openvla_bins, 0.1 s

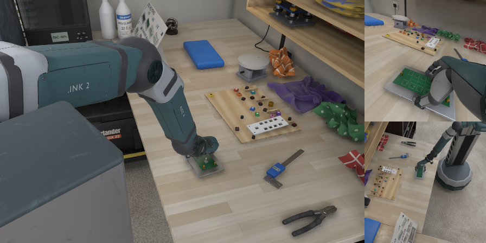R 60 106 1099, -23 43 87, 91 -21 34, 45, tips 15 6 121, 15 89 122, 6 43 74. Base. Camera 761, 2 -81 -59

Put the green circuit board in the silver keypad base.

128 125 126 128 128 128 121 128 128 128 127 127 127 128 128 128 128 128 128
